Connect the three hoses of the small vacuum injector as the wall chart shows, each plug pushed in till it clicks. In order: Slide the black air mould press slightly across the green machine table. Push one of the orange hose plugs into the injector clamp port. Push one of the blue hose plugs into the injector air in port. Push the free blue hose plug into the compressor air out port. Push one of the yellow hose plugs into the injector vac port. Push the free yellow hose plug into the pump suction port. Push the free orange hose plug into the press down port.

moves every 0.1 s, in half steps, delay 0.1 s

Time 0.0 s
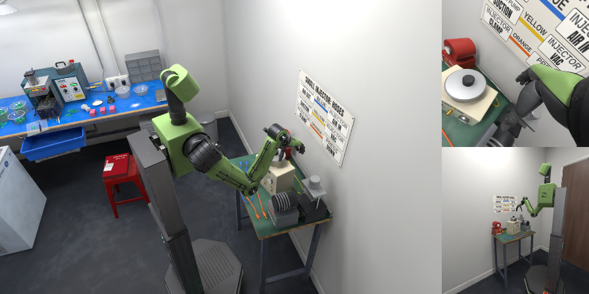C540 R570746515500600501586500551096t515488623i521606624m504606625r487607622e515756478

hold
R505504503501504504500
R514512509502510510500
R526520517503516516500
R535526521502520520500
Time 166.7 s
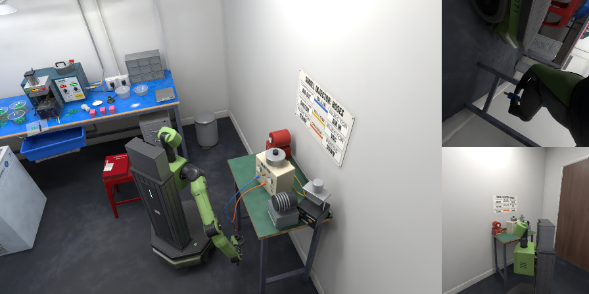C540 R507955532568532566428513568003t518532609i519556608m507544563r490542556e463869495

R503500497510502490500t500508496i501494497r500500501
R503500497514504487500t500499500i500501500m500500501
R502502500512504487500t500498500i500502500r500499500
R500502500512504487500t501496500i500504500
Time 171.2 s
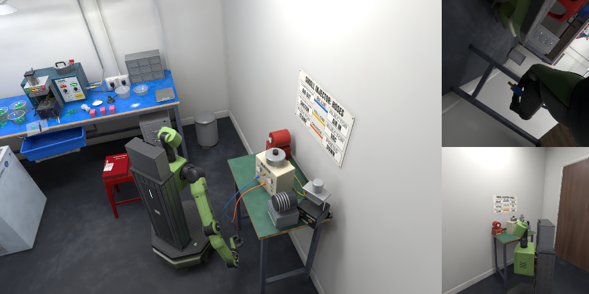C540 R507954532576507565435509575000t518539605i520549606m506546565r490541560e459884505

Rm500499499
Rt502518489i503485489r500501498
Rt502518488
Ri504484488r500501499
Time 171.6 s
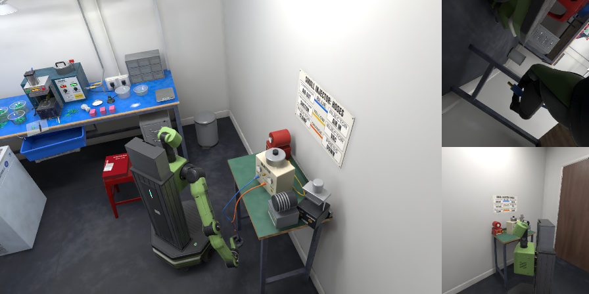C540 R507954532576507565435509575000t518540606i520550607m506545563r490542556e459884505

Rt503519487
Ri504483487
Rt503520486
hold
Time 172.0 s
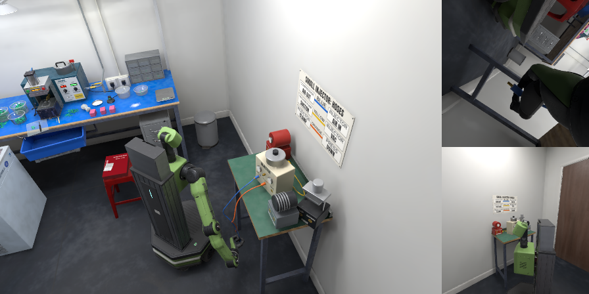C540 R507954532576507565435509575000t518540606i519550607m506545563r490543556e459884505

Ri504483486
Rt503521485i504482485
hold
Rt503522484
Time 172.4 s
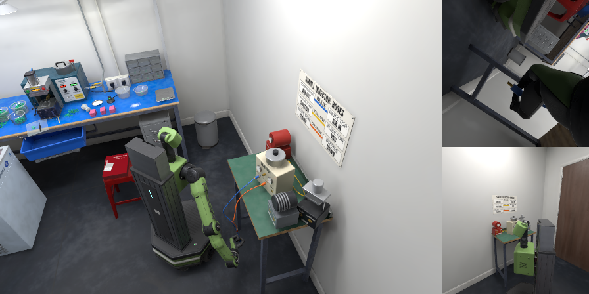C540 R507954532576507565435509575000t518541606i520550607m506545563r490543556e459884505

Ri504481484
hold
Rt503520485i504482485
Rt502511492i502492492m500500502r500499503
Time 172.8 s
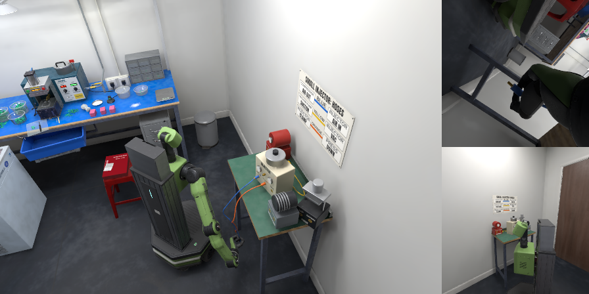C540 R507954532576507565435509575000t518541606i520550607m506545563r490543556e459884505

Rt500495498i499508498m500499507r500499506
Rt500486500i498517500r500499507
Ri498516502m500499506r500499506
Rt499489502i498512502m500500504r500499505
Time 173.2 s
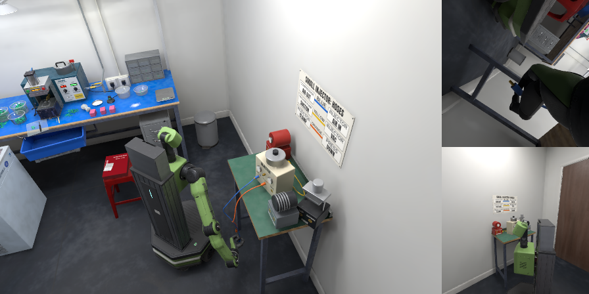C540 R507954532576507565435509575000t518536605i519558606m506544568r490542561e459884505

Rt499496501i499504501m500500505r500499503
Ri500501500
R500500498i500499500
R500500498502502500500
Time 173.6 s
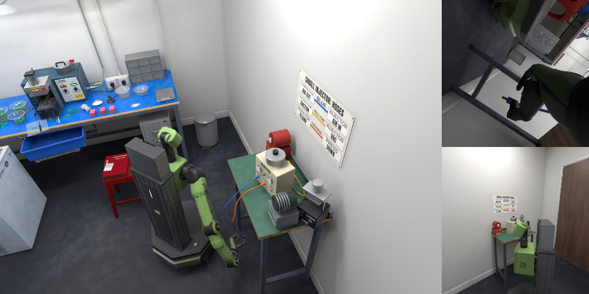C540 R507954532576507565435509575015t517526607i517569608m506544574r490540566e459884505

R500502498506504499500i500499500
R500500498506504499500
R500500498505504497500
R500500500505504497500
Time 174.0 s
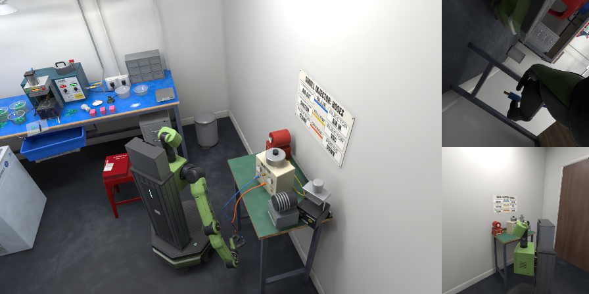C540 R507954531577505563436507577015t517526607i517568608m506544574r490540566e459886508

R498500500506504499500
R496500501506502499500
R496500499504502499500
R498500500504502499500
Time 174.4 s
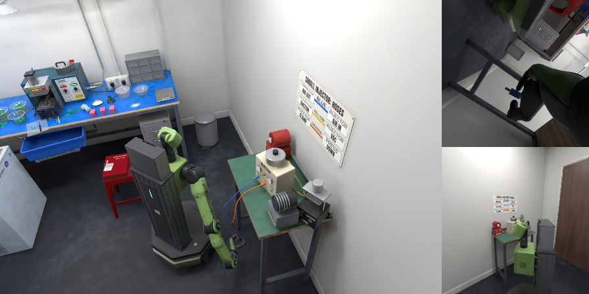C540 R507954531579501562438505579015t517526607i517568608m506544574r490540566e460889511

hold
hold
hold
hold
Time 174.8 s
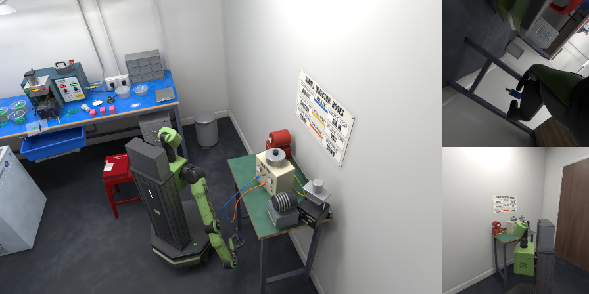C540 R506954531579500561439504579015t517526607i517568608m506544574r490540566e460890513

hold
hold
hold
hold
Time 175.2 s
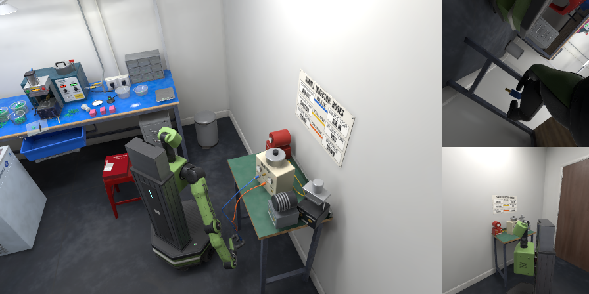C540 R506954531579500561439504579015t517526607i517568608m506544574r490540566e460890513

hold
R500498498t500501500
Rt500503499i500497499m500500499r500500499
R500498498t501503500i501496500m500499500r500500501
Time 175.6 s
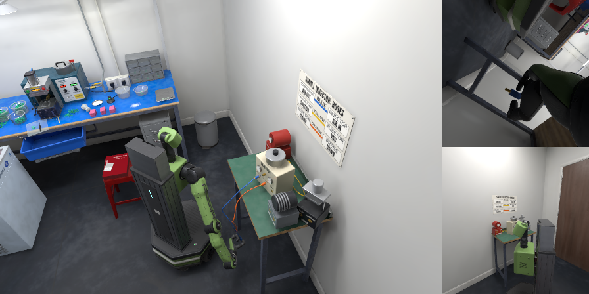C540 R506954531579500561439504579015t517526607i517568608m506544574r490540566e460890513

Rt501504500i501495500r500500501
Ri500495500
Rt500503500i500495500
Ri501495500m500501500
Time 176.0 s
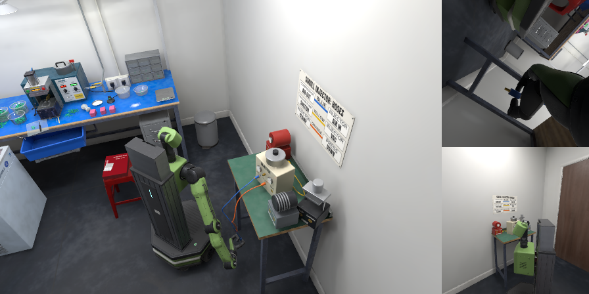C540 R506954530579500561439504579007t518531607i518562608m506543574r490540567e460890513

Rt500502500i501495500
Rt500499500i500499500
Rt500501498i500498498m500500499r500500499
Rt500504497i500496497m500500497r500500497
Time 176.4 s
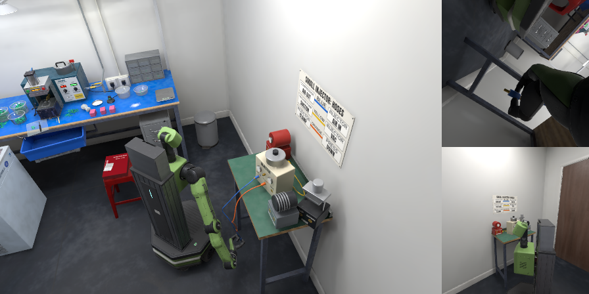C540 R506954530579500561439504579006t518531607i518559608m506544574r490540567e460890513

Rt501506497i501495497
Rm500500497r500500497
Rt500505498i501494498m500500497r500500497
Rm500500497r500500497
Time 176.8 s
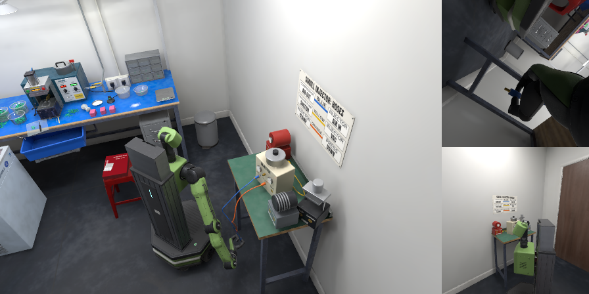C540 R506954530579500561439504579003t518533605i519558607m506544571r490540563e460890513

Rm500500497r500500497
Rm500500497r500500497
hold
Rt501507497i502491496m500500497r500501498
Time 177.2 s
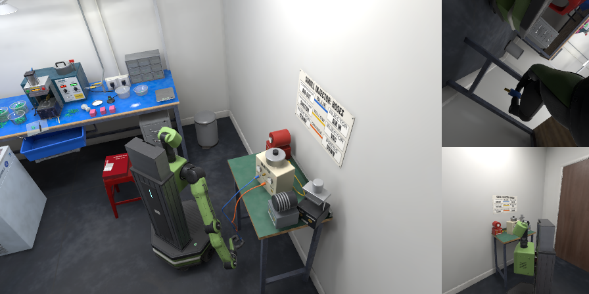C540 R506954530579500561439504579003t518534606i518558608m506544567r490540559e460890513

R495498497501498506500t501514493i503485491m500501498
R491496496505496513500t503522487i505479485r500501499
R486494493507496523500t503522486m500501499r500501499
R482492492510494529500t504523486i505478485m500500499r500501499
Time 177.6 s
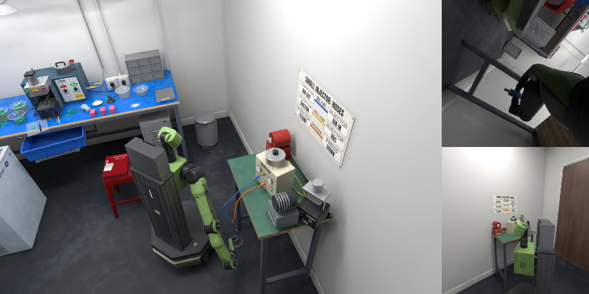C540 R505954530578504562438498578002t517534605i519557607m506545564r490542557e460889511

R479490490511494532500i505478485r500501499
R478488490509494533500t503522487m500500499
R478488492509492533500
R478488492509494533500
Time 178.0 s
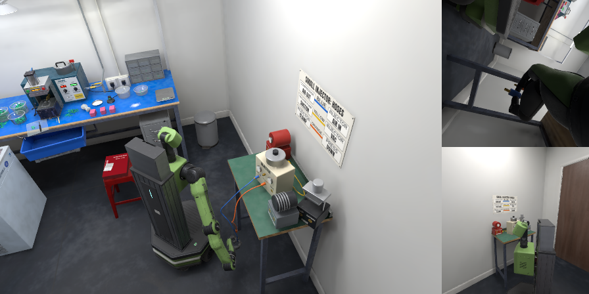C540 R500952528573518566437478575001t518535606i519557608m506545563r490543556e458887508

R480490492509494533500
R480490492507494533500
R480488492507494533500
R478486490507494533500
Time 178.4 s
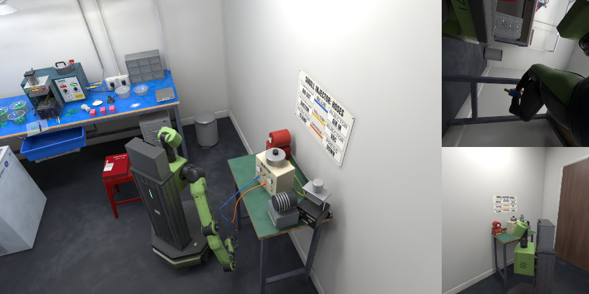C540 R496951526564531571442459570001t517535606i519557608m506545563r490543556e457884505

R478486492507494533500
R478488492505494534500
R478488492505494532500
R476488493505494534500
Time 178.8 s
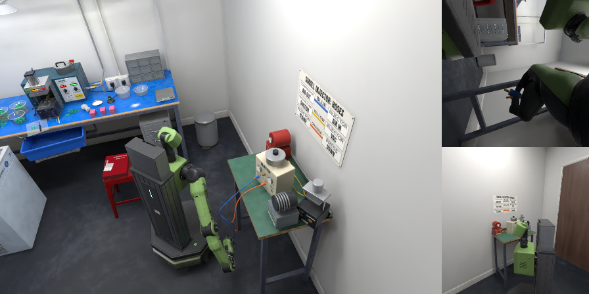C540 R490948525551543575452443566001t517535606i519557608m506545563r490543556e457881502

R476488493505494534500
R476488493505494534500
R476488493505496534500
R476486495505496534500
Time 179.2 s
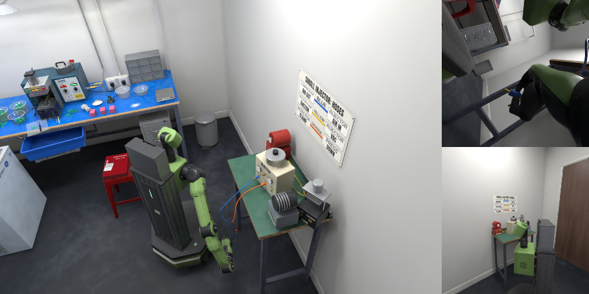C540 R485946523536551578465430562001t517535606i519557608m506545563r490543556e455878499

R476484495503496534500
R476484495503496534500
R476486495503496534500
R474486495503498534500
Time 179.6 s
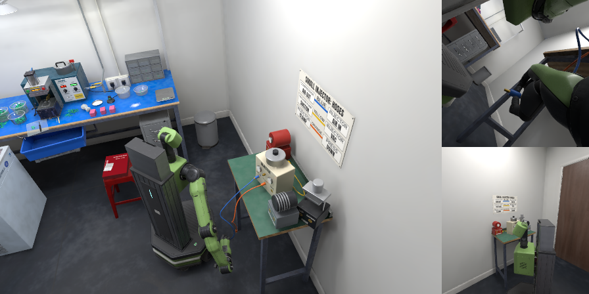C540 R479944522520556580482421559001t517535606i519557608m506545563r490543556e454875496

R475486497503498534500
R473486498503498534500
R472488496503498534500
R472486496503498534500
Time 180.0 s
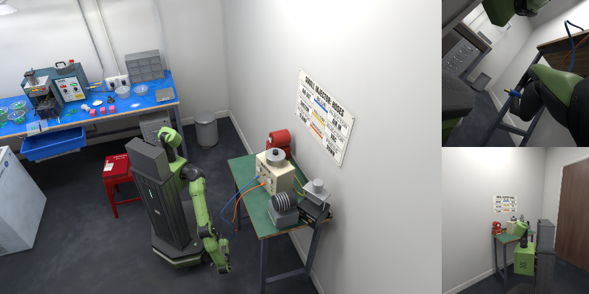C540 R473941521504558582502418558001t517535606i519557608m506545563r490543556e453873494

R473486498503498534500
R473486498503498534500
R473486498505498534500
R471486498505500534500
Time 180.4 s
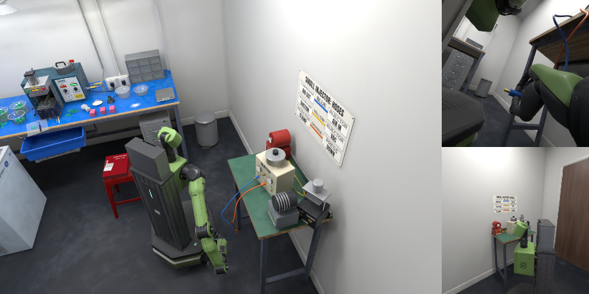C540 R466938520488555583522420556001t517535606i519557608m506545563r490543556e450870492

R471488498503500534500
R471490498501500535500t504523485
R469490500503500534500
R469490500503502532500
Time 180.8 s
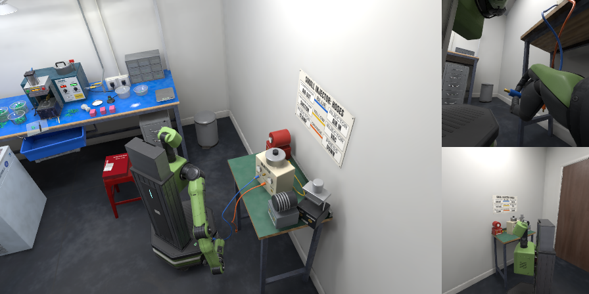C540 R460935520475548584542427555001t517535605i519557608m506545563r490543556e447869491

R477492499503502526500
R485496499502502518500
R492498502
hold
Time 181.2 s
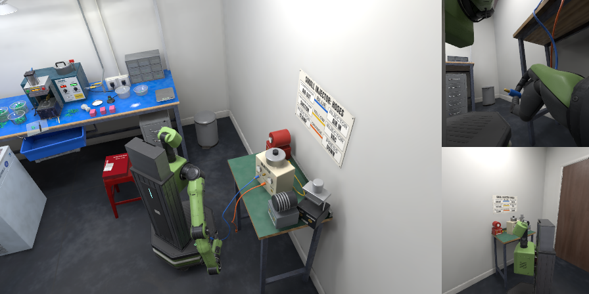C540 R455934520468542585554434553001t517535605i519557608m506545563r490543556e444868490

R500500500500500500500
hold
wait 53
R500498500
R500494500
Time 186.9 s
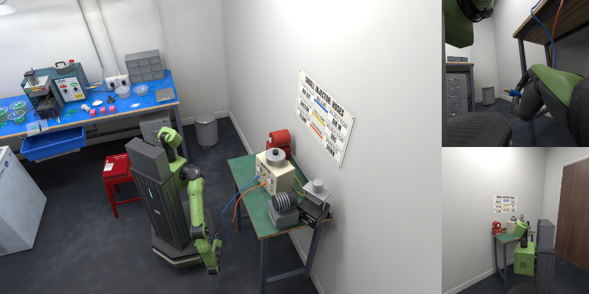C540 R455934520468542585554434553001t517535605i519557608m506545563r490543556e443868490

R500488500e500488500
R500478500e500478500
R500470500e500470500
R500462500e500462500
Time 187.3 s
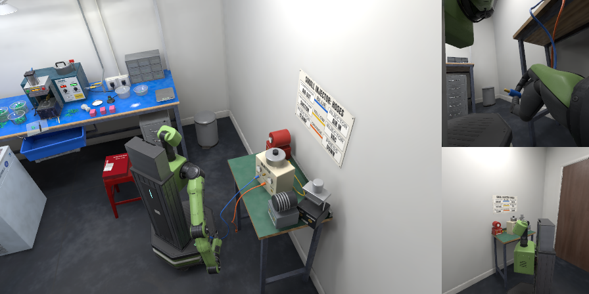C540 R455930520468542585554434553001t517535605i519557608m506545563r490543556e443865490

R500456500e502456498
R500448502e502450498
R500442502e505444495
R500444500e503448495
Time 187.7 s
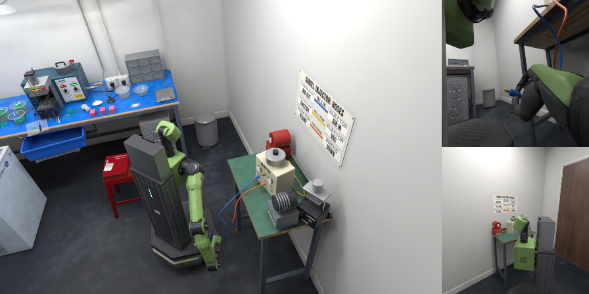C540 R455920520468542585554434553001t517535605i519557608m506545563r490543556e443856490

R502448500e502452498
R502452500e500456500
R502450502e502454500
R500450502e500454498
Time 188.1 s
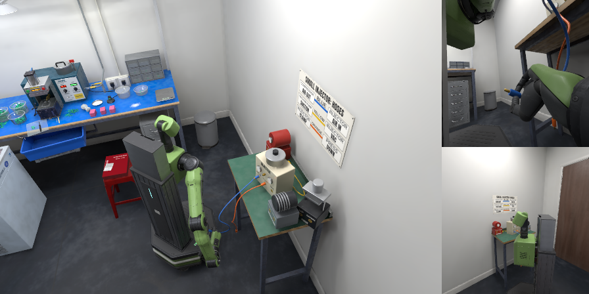C540 R455910520467542585553434553001t517535605i519557608m506545563r490543556e444845490

R500452500e500454500
R500452500e500454500
R502452502e502454500
R502450502e502454500
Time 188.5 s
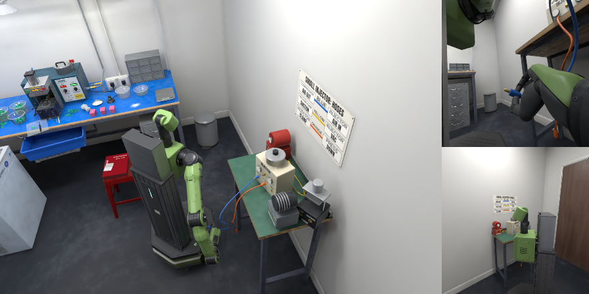C540 R454900520467542585553434553001t517535605i519557608m506545563r490543556e444835490

R500450500e502454500
R500450500e500454498
R500452502e500454500
R502452502e500454500
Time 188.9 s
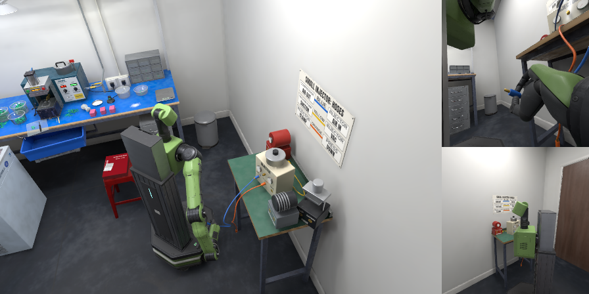C540 R454890520467542585553434553001t517535605i519557608m506545563r490543556e444825489

R502450502e502452498
R500450500e502454500
R500450500e500454498
R500452502e500454500
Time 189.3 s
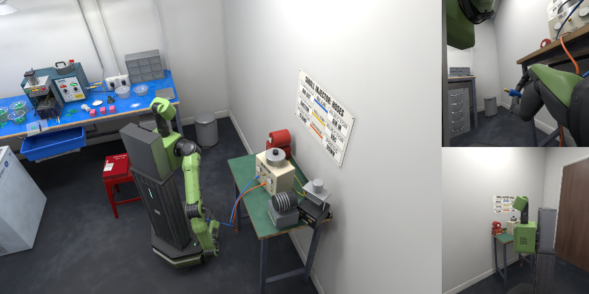C540 R454880520467542585553434553001t517535605i519557608m506545563r490543556e444815490

R502454502e500454500
R502450502e502454500
R500450500e502452498
R500450500e500452498
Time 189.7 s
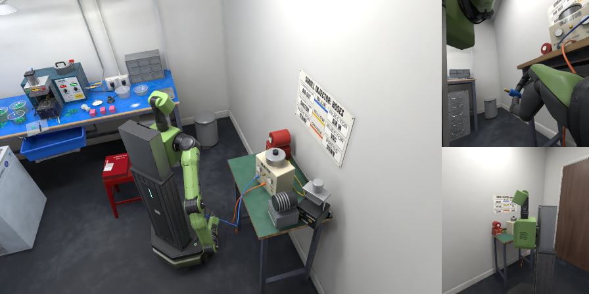C540 R455870520467541585553434553001t517535605i519557608m506545563r490543556e444805490

R500456500e500456500
R502462502e499462504
R500472502e499472504
R500482500e498480500
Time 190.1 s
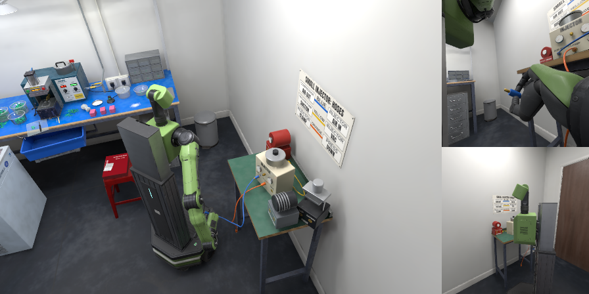C540 R455860520468542585554434553001t517535605i519557608m506545563r490543556e443795490

R500492500
hold
hold
hold
hold
